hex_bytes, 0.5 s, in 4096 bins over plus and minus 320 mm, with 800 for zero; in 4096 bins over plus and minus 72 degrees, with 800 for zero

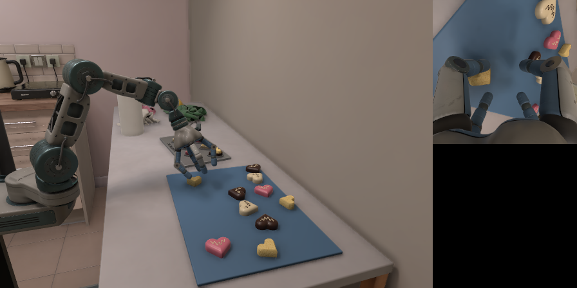R -49 439 916, 44 87 -23, 22 -35 -91, 79, tips 0 -49 158, 49 0 157, 0 49 157, -49 0 157. Base. Camera 517, 0 35 94, 100 -1 0

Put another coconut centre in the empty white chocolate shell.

82F7BD7BE97794E46D6EB8007EC8008138008008008158007ED800800800800800
